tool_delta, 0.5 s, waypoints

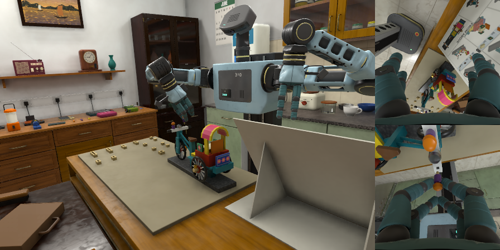R -10 191 977, 43 88 19, -41 0 91, 7, tips 18 -11 130, 19 12 130, -19 7 130, -19 -4 130. L 293 143 719, -8 100 4, -38 0 -92, 112, tips 19 66 131, 19 -66 131, -19 -66 131, -19 66 131. Base. Camera 404, -1 23 97, 100 6 0

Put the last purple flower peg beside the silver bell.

R500501500500500500493t500508497i500486494m500487494r500513493 L500500500t500500501i500499500m500500500r500500500 B500500500
